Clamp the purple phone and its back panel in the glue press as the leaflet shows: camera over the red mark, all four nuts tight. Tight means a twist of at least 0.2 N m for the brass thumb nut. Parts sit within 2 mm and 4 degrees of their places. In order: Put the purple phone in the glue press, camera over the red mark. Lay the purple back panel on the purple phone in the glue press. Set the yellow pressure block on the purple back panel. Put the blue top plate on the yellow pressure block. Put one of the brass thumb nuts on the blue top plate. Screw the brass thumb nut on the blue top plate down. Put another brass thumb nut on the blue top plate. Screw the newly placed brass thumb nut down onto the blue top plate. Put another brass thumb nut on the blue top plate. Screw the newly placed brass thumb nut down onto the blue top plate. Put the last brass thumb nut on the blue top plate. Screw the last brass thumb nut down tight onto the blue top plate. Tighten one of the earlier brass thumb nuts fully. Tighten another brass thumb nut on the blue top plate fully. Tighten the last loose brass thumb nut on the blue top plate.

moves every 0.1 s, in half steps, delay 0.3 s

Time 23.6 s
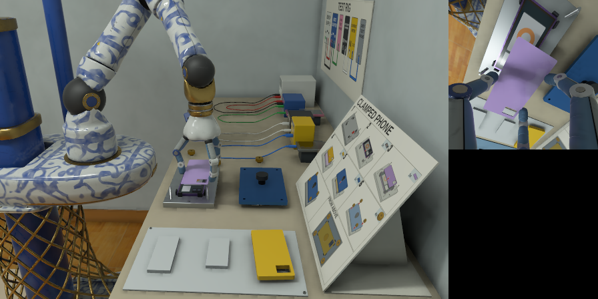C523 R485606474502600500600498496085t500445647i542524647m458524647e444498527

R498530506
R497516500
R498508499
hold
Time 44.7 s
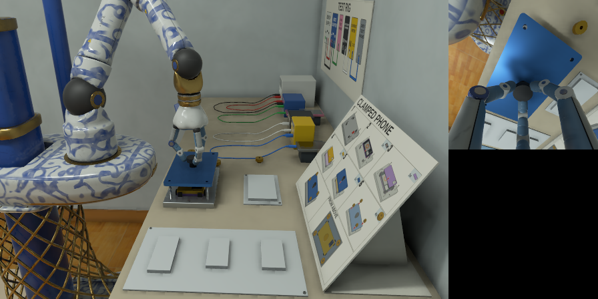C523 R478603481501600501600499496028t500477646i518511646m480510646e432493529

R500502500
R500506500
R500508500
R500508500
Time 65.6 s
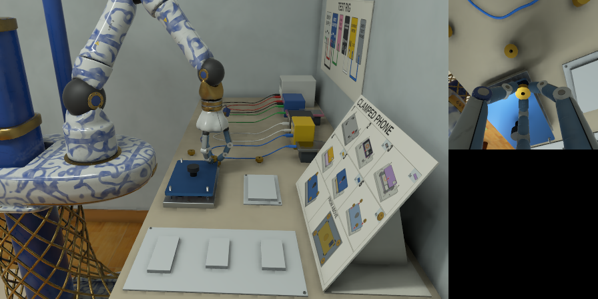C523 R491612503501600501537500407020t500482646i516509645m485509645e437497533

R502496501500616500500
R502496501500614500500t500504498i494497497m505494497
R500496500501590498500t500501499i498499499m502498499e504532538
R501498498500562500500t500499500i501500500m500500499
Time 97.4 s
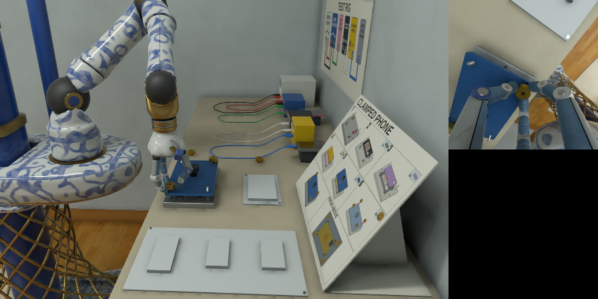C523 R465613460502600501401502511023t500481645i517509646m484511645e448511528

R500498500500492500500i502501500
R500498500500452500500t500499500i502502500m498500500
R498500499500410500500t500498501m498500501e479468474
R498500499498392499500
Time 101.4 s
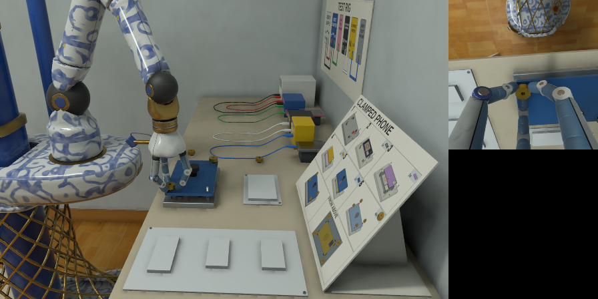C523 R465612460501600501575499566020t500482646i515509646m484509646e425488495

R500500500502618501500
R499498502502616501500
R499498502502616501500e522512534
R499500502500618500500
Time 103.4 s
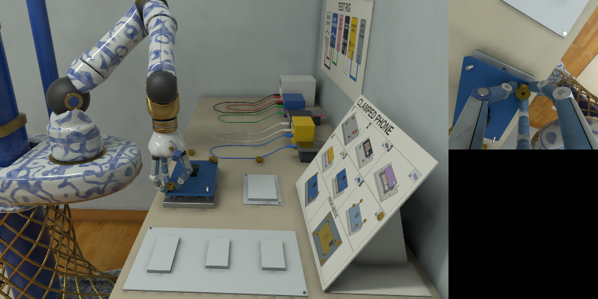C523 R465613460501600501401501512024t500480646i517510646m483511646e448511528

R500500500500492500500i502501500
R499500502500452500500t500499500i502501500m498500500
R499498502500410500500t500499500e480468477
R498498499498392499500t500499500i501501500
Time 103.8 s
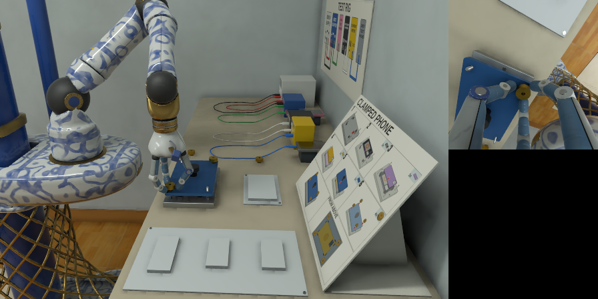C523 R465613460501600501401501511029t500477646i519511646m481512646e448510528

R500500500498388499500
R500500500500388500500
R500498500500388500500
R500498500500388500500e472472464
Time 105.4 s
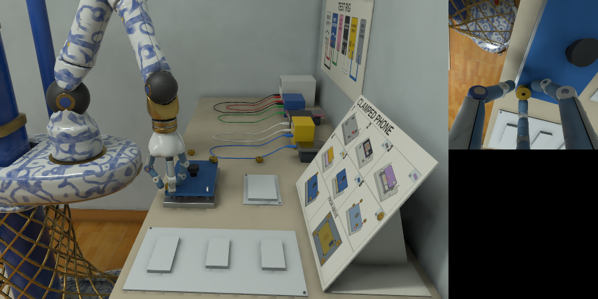C523 R465612460501600501600499499032t500476646i521512646m479512646e427489498

R500500500500388497500
R500500500500390497500
R500500500500388500500
R500500500500388500500
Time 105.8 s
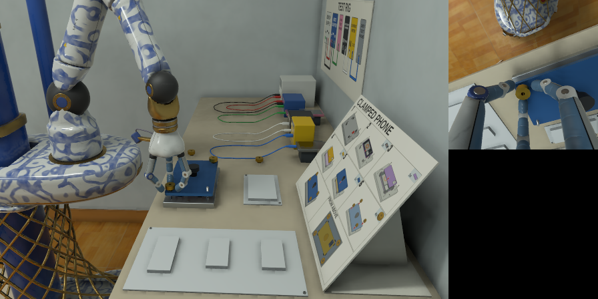C523 R465612460501600501566499575032t500476646i521512646m479512646e424488493

R500500500498388499500t500502500i498499500m502499500e493498490
R500498500500388497500t500508500i493496500m507496500
R500500500500396497500t500505500i497498500m503498500
R498500499500436500500t500504499i495497498m505497498
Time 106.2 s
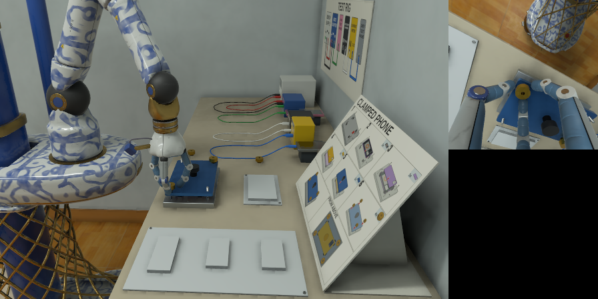C523 R465612460501600501486499599032t500476646i521512646m479512646e422488490

R500498500500488500500t500505497i493496496m508496496
R502500501500548500500t500506496i491495495m510495494
R500500500500594500500t500504498i494496497m507497497
R500498500502612501500i495498498m505497498
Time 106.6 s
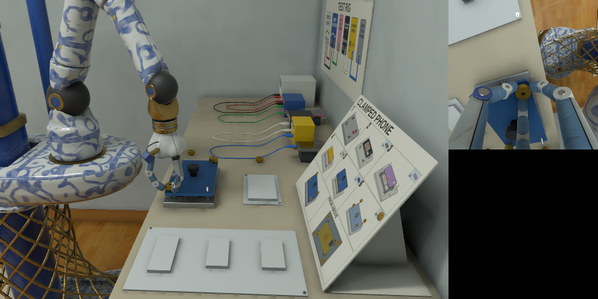C523 R465612459501600501433500574023t500481646i516510646m483509646e421487488

R500498500502616501500i493498497m505497497e511502521
R498498499500618503500t500505498i492498497m507496497
R499498502500618503500t500506497i491497496m507495496
R499500502500618503500i492497496
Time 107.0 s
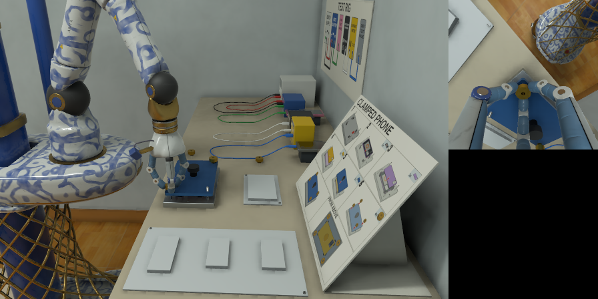C523 R465612460502600501495499600021t500481646i517508645m484509646e423488491

R497498500502616501500
R499498502500616500500t500505498
R499498502499618502500m508496496
R499498502502618501500e518508529
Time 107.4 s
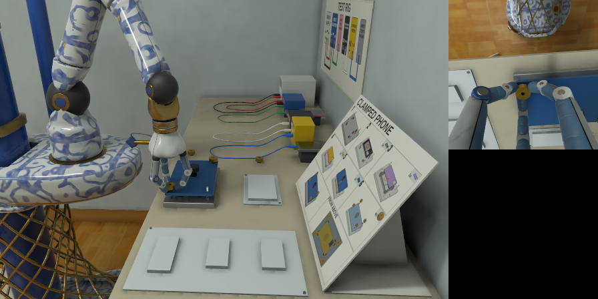C523 R465612460501600501575498566021t500481645i515509645m484509645e425488495

R499498502502616501500
R499498502502616501500
R500498500500616500500m508495496
R500498500500616500500
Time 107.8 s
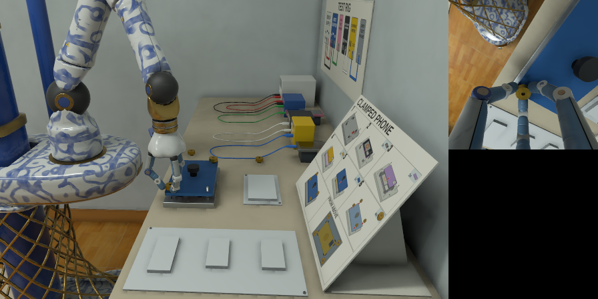C523 R465613460501600501598499482021t500482645i515509645m484509646e429490501

R499498502500618500500e524518538
R500498500502618501500
R500498500502616501500
R500498500500616500500e527528543
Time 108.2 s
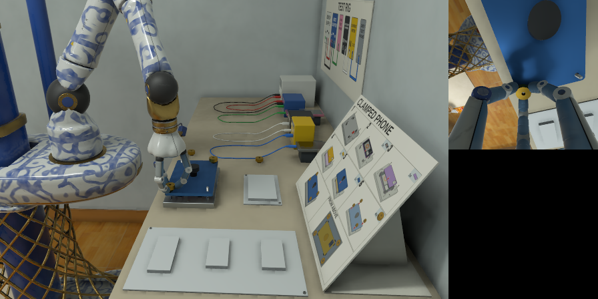C523 R465613460501600501548500412021t500482645i516509645m484509645e434493508

R500498500500616500500i491497496
R500498500500616500500
R500498500500616500500m507494496
R500498500500618500500e532542544
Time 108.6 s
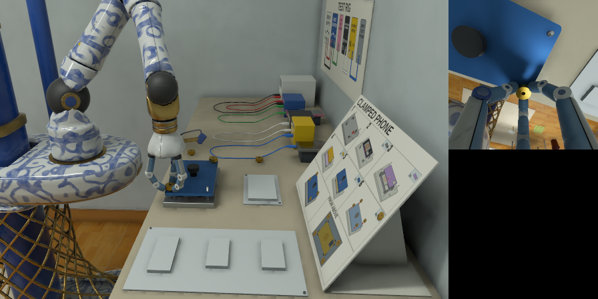C523 R465613460501600501461502408021t500482645i516509645m484509645e440499517

R500498500500614500500t500504498i494498497m506496497
R500498500500590500500t500501499i498499499m502499499
R498498499500562500500t500499500i501500500m500501500
R500498500500534500500t500499500i501501500m499501500
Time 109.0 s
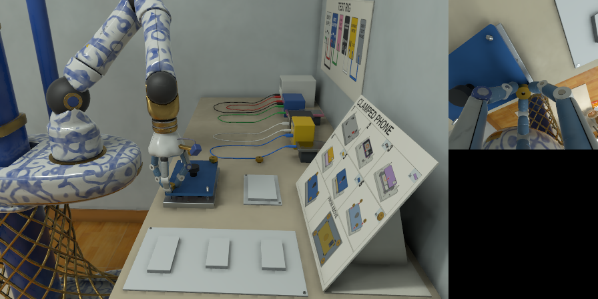C523 R465613460501600501404501473021t500482645i516509645m484509645e446508526

Rt500498500i502501500m498501500
Ri501501500m498501500
Ri501501500
R498496499t500497500i503502500m497502500
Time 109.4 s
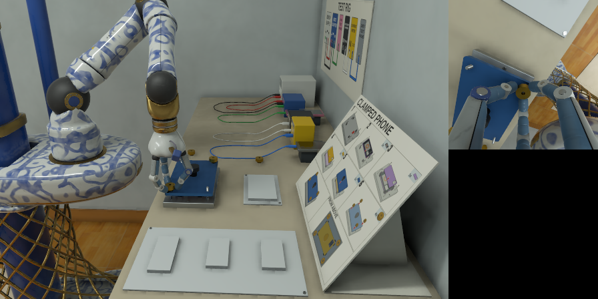C523 R465613460501600500401501513024t500480646i518510646m483510646e448511529

R500480500500496500500t500495501i504503501m496502501
R501462506500484500500m496502501
R501458531502448501500t500497501i503502501e455468519
R505466556502412501500e435458523
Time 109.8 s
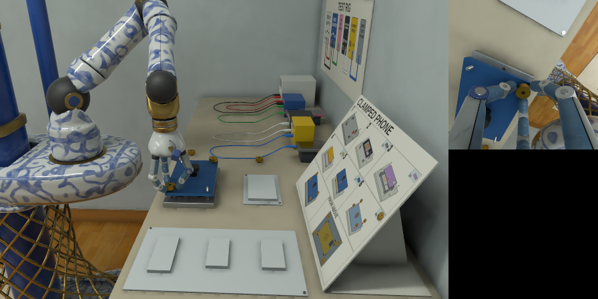C523 R465611460501600500401501511031t500476646i520511646m480512646e447510529

R507480573500396500500m499501500e421454521
R506492578500394500500e426458512
R507498580502394501500e430462502
R507500583502394501500e435466493
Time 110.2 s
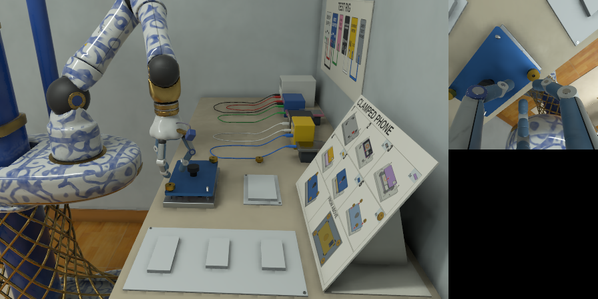C523 R466604471501600501411501455037t500474647i523513647m477513646e433501533

R506500582503394500500e438468486
R507500580503394500500e446470479
R507500580500396500500
R508500582500394500500
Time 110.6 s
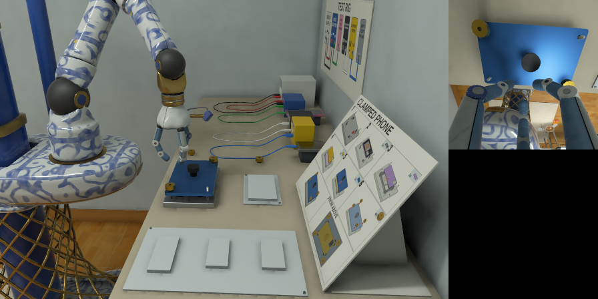C523 R467603489500600502472502404037t500474647i523513647m477514646e418493533

R506500582503394500500
R507500580503396500500
R507498580501396498500
R508500582501396498500e492496494
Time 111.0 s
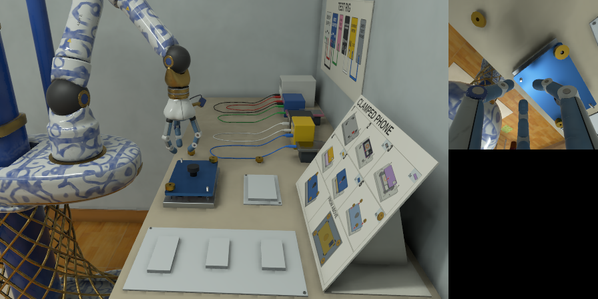C523 R468604507499600501551501414037t500474647i523513647m477514646e410488528

R506500582501394498500e499500504
R507504580501394498500e504502505
R504518574500396500500e515508514
R506532565500398500500e524516521
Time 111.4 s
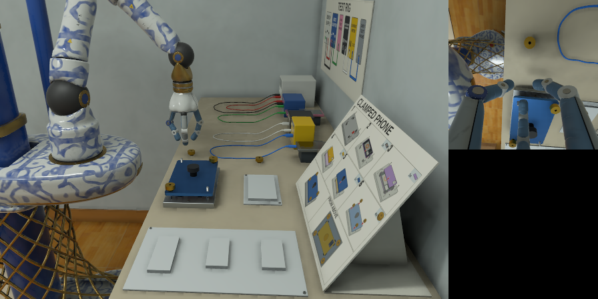C523 R469603526500600500598500478037t500474647i523513647m477514646e408487526

R505546544503406500500e531518521
R500552523503420500500e535516517
R500540507501448498500
R500524500501478498500
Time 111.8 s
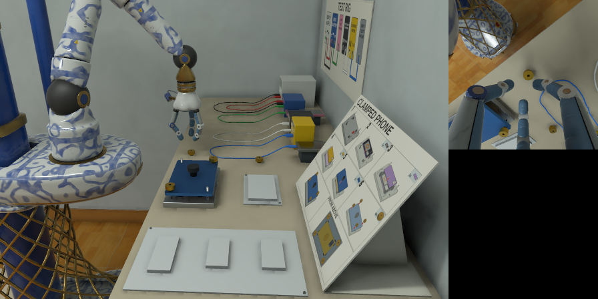C523 R470610540501600500585499552037t500474647i523513647m477514646e413491531

R498512499501492498500
hold
R500500500
hold
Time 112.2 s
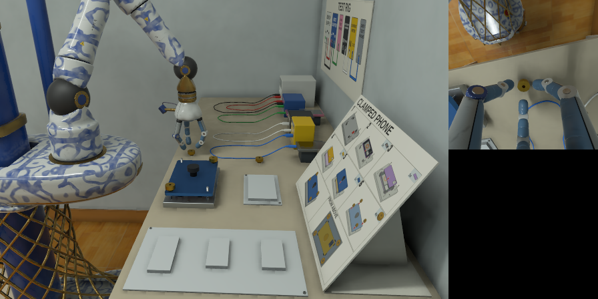C523 R470617541502600501569498572037t500474647i523513647m477514646e417492532

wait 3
R503510500500510500500
R506518502499520502500
R506520502500524500500
R501520498500524500500t500503500i498499500m502499500
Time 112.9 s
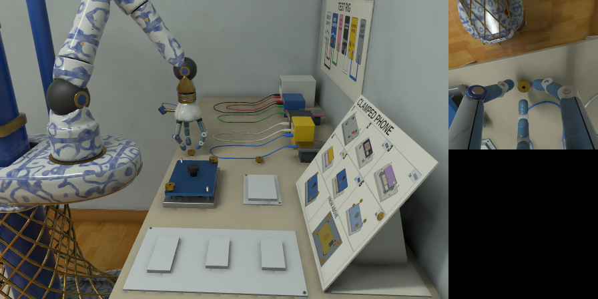C523 R470617541502600501570498571037t500474647i523513647m477514646e418493533

R500514497502518501500t500509500i493496500m507496500
R500510500502510501500t500512500i490494500m510494500
R500504500500504500500t500508500i490494500m510494500
Rt500504498i495497498m505497498
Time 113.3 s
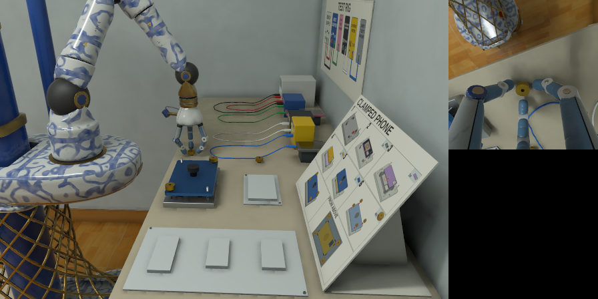C523 R471621541501600500581499558035t500475647i522513647m478513646e420496536

Rt500506496i492496495m507496495
Rt500509495i489494493m511494493
Rt500508496m510494494
hold
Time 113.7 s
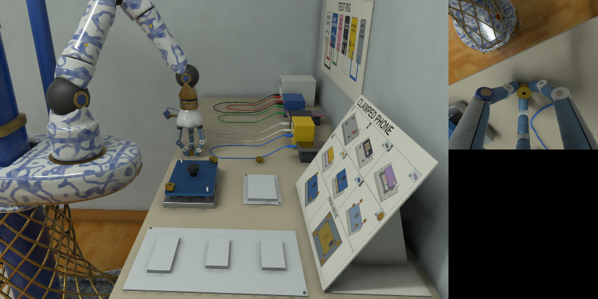C523 R471622541501600501583499556021t500482647i517509647m484509647e421496537

R500496500
R500482500
R498462499500498500500
R500434493500480500500
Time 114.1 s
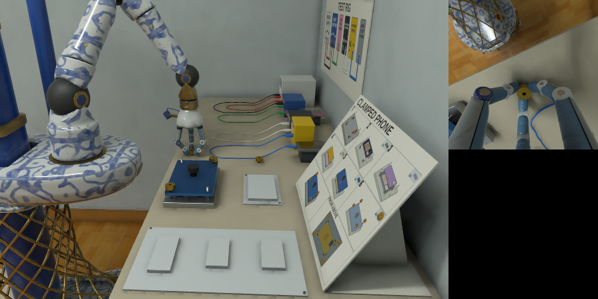C523 R471622541501600501583499556020t500483646i516509646m484509646e420496537

R505416481500462500500
R511428446500448500500
R521452410500438500500
R525476388500434500500e509490452
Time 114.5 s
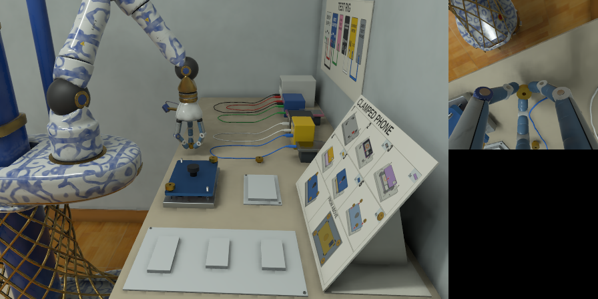C523 R471611540501600501577498564020t500483646i516509646m484509646e413489528

R525492381499434502500
R525500381497434500500
R525502378498434499500
R525500378498436499500i490494495m510496496
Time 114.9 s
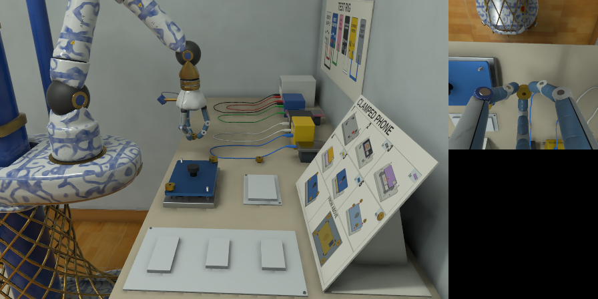C523 R476602520501600502540497592020t500483646i516509646m484509646e415486516

R526500377498436499500
R526502379498436499500e544514468
R526502384497438498500e545518467
R521502396497444498500e539516465
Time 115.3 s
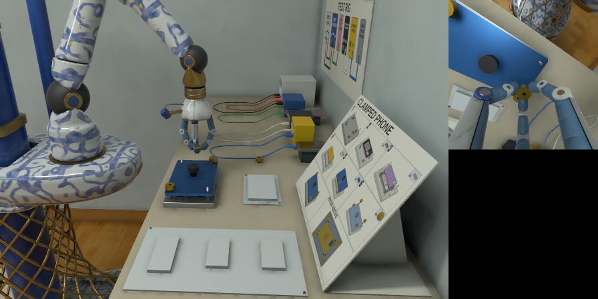C523 R482602493501600502492498600020t500483646i516509646m484509646e423488508

R517502408498450499500
R514510428498460499500
R512516448498470499500
R506516469498482499500e512510474
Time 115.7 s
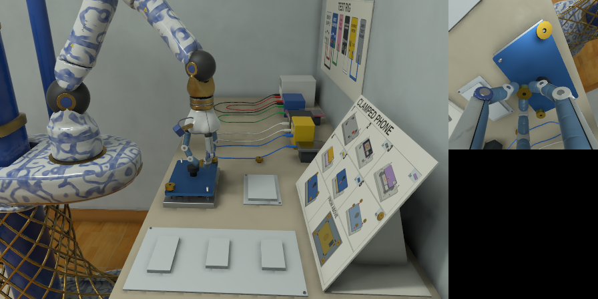C523 R487603469501600502449499586020t500483646i516509646m484510646e432492500

R502512487498490499500e502504481
R500508497e498500489
Re498498493
R500502500
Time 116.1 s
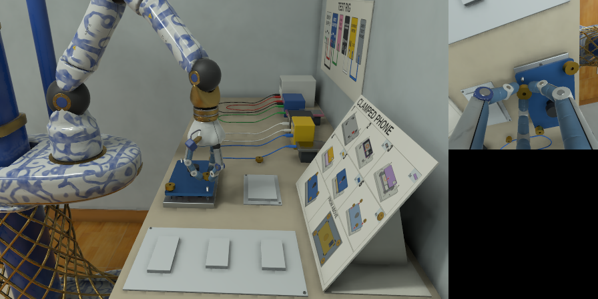C523 R489606459500600501433499574020t500483646i516509646m484510646e436494494

hold
Rt500507497m510494495e493498490
hold
hold
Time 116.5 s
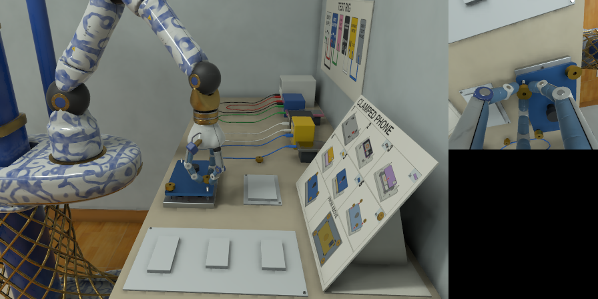C523 R489607459501600501432500573020t500483646i516509646m484510646e436494493

hold
R501500498
R502502494e498498486
R501506496
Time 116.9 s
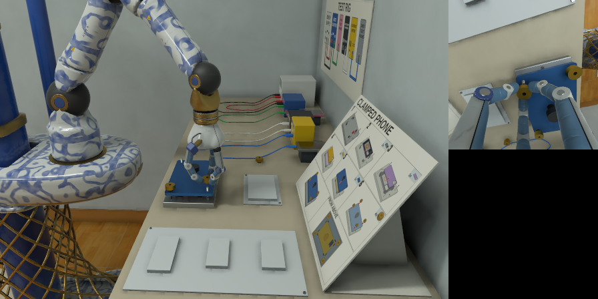C523 R489607459501600501432500573020t500483646i516509646m484509646e435494492

R498508499501500498500
R499510502
R500508500e500502487
R500508500e499502484
